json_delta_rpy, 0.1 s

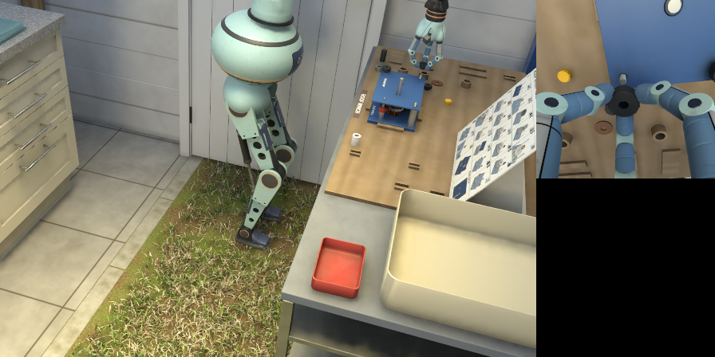R 520 -139 982, 0 0 -100, -80 60 0, 22, tips 0 -20 146, 16 9 146, -16 8 146. Base. Camera 460 -1946 1755, -18 79 -59, 96 27 8

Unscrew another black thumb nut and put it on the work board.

{"arm": {"position": {"x": -3.8, "y": 9.6, "z": 0.2}, "rotation": {"roll": -0.1, "pitch": 0.0, "yaw": -10.8}, "grip": 0.05, "thumb": {"thumb_x": 0.0, "thumb_y": 1.7, "thumb_z": -0.9}, "index": {"index_x": -0.9, "index_y": -0.1, "index_z": -1.0}, "middle": {"middle_x": 0.9, "middle_y": -1.2, "middle_z": 0.0}}}
